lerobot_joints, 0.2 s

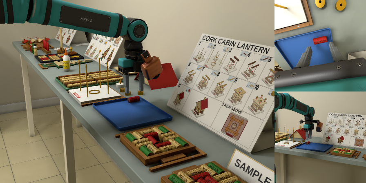R joints 2 -1 105 0 76 91, 645 -27 60, 0 -1 -100, 100 -6 0, 50. Camera 49 -1037 431, 49 81 -31, 86 -52 0
{"j1.pos": 2.5, "j2.pos": -0.7, "j3.pos": 104.7, "j4.pos": -0.5, "j5.pos": 75.6, "j6.pos": 91.1, "grip.pos": 46}

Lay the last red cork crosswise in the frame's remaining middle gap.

{"j1.pos": 1.9, "j2.pos": -0.5, "j3.pos": 104.8, "j4.pos": -0.1, "j5.pos": 75.3, "j6.pos": 91.7, "grip.pos": 46}
